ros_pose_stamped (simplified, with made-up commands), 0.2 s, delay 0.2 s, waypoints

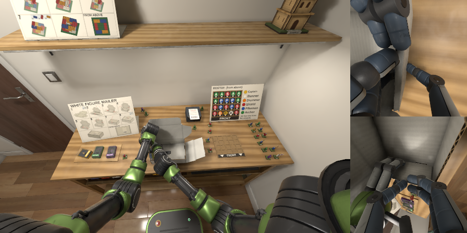R 493 106 82, 36 36 -86, -92 3 -38, 0, tips 0 -11 143, 12 6 144, -12 4 144. L 545 115 25, -6 -19 -98, 7 98 -19, 3, tips 0 2 143, 12 -18 145, -12 -18 145. Base. Head -5 50. Camera 104 -9 895, 64 -6 -76, -10 -100 0
right_pose: {position: {x: 0.4929, y: 0.1057, z: 0.0819}, orientation: {x: -0.698, y: 0.666, z: -0.008, w: 0.265}}
right_gripper: {position: 0.0000}
right_thumb: {thumb_x: 0.0000, thumb_y: -0.0112, thumb_z: 0.1435}
right_index: {index_x: 0.0115, index_y: 0.0060, index_z: 0.1443}
right_middle: {middle_x: -0.0115, middle_y: 0.0038, middle_z: 0.1438}
left_pose: {position: {x: 0.5446, y: 0.1151, z: 0.0250}, orientation: {x: -0.036, y: -0.994, z: 0.096, w: 0.027}}
left_gripper: {position: 0.0028}
left_thumb: {thumb_x: 0.0000, thumb_y: 0.0016, thumb_z: 0.1428}
left_index: {index_x: 0.0115, index_y: -0.0183, index_z: 0.1450}
left_middle: {middle_x: -0.0115, middle_y: -0.0185, middle_z: 0.1448}
base: {forward: 0.0000, left: 0.0000, turn_left: 0.000}
head: {pan: -0.096, tilt: 0.869}

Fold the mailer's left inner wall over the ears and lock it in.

right_pose: {position: {x: 0.4911, y: 0.1028, z: 0.0643}, orientation: {x: -0.701, y: 0.669, z: -0.006, w: 0.248}}
right_thumb: {thumb_x: 0.0000, thumb_y: 0.0046, thumb_z: 0.1375}
right_index: {index_x: 0.0115, index_y: -0.0022, index_z: 0.1413}
right_middle: {middle_x: -0.0115, middle_y: -0.0030, middle_z: 0.1411}
left_pose: {position: {x: 0.5451, y: 0.1168, z: 0.0209}, orientation: {x: -0.035, y: -0.994, z: 0.097, w: 0.029}}
left_gripper: {position: 0.0000}
left_thumb: {thumb_x: 0.0000, thumb_y: -0.0133, thumb_z: 0.1349}
left_index: {index_x: 0.0115, index_y: 0.0016, index_z: 0.1367}
left_middle: {middle_x: -0.0115, middle_y: 0.0026, middle_z: 0.1352}
base: {forward: 0.0004, left: -0.0001, turn_left: 0.000}
